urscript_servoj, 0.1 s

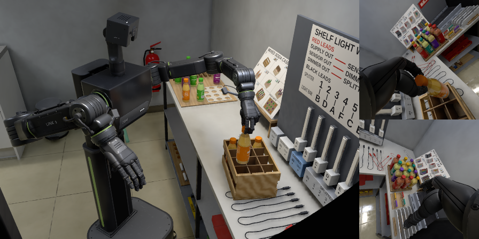R joints 154 72 -128 90 98 -78 14, 500 -443 1252, 0 0 -100, 100 -1 0, 81, tips 13 -10 103, 18 89 104, 3 90 105, -11 90 102, -24 88 86. L joints 105 33 -93 79 101 -61 1, 618 91 1147, 0 0 -100, -71 71 0, 24, tips 12 -21 105, 20 -56 105, 5 -57 105, -9 -36 47, -18 -35 43. Torso joints 748. Base. Camera 958 -880 1806, -47 71 -52, 83 55 -1
servoj([2.6834, 1.2588, -2.2313, 1.5631, 1.7111, -1.3600, 0.2504]) # right
rq_move(0) # right
set_thumb([0.013, -0.010, 0.103]) # right
set_index([0.018, 0.089, 0.104]) # right
set_middle([0.003, 0.090, 0.105]) # right
set_ring([-0.011, 0.090, 0.102]) # right
set_little([-0.024, 0.088, 0.086]) # right
servoj([1.8356, 0.5811, -1.6155, 1.3703, 1.7543, -1.0645, 0.0155]) # left
rq_move(180) # left
set_thumb([0.012, -0.021, 0.105]) # left
set_index([0.020, -0.056, 0.105]) # left
set_middle([0.005, -0.057, 0.105]) # left
set_ring([-0.009, -0.036, 0.047]) # left
set_little([-0.018, -0.035, 0.043]) # left
set_torso([0.748])
set_base([0.000, 0.000, 0.0000])

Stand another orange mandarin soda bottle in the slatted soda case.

servoj([2.6837, 1.2593, -2.2312, 1.5639, 1.7107, -1.3603, 0.2510]) # right
servoj([1.8300, 0.5824, -1.6170, 1.3721, 1.7505, -1.0587, 0.0151]) # left
rq_move(228) # left
set_thumb([0.014, -0.035, 0.101]) # left
set_index([0.019, -0.048, 0.103]) # left
set_middle([0.005, -0.051, 0.103]) # left
set_base([0.000, 0.000, -0.0002])
